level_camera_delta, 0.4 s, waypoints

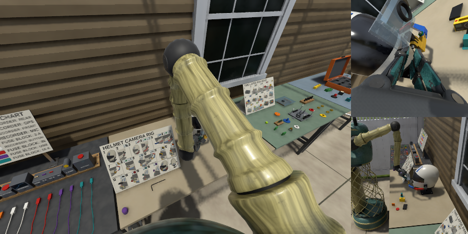R 158 706 631, 43 37 82, 25 83 -51, 14. Base. Head -15 40. Camera 1684, 0 64 77, 100 0 0

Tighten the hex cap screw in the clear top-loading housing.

R501502501476500489499 B500500500
